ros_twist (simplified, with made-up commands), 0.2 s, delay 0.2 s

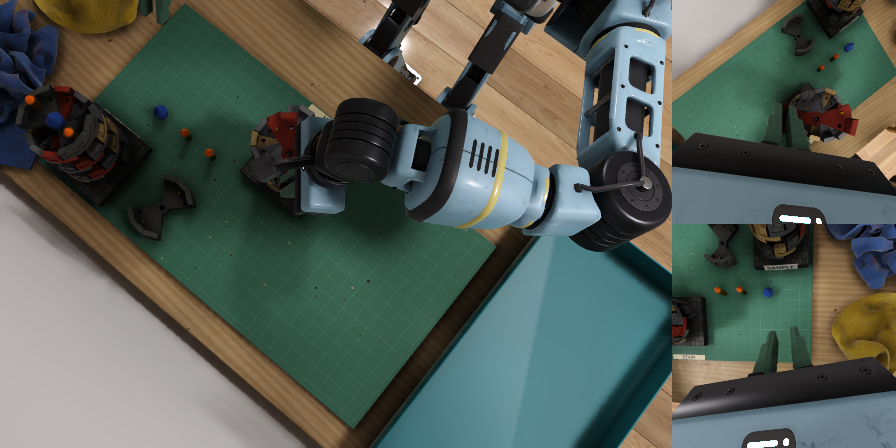R 482 -289 161, 42 8 -90, 20 -98 0, 18. L 572 67 236, 28 -33 -90, -77 -64 -1, 7. Base. Camera 689 250 1080, -14 -12 -98, -63 77 -1

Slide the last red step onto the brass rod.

right_twist: {linear: {x: 0.000, y: 0.000, z: 0.000}, angular: {x: 0.00, y: 0.00, z: 0.00}}
right_gripper: {position: 0.018}
left_twist: {linear: {x: -0.029, y: -0.011, z: -0.007}, angular: {x: 0.01, y: -0.02, z: -0.05}}
left_gripper: {position: 0.000}
cmd_vel: {linear: {x: 0.000, y: 0.000}, angular: {z: 0.00}}
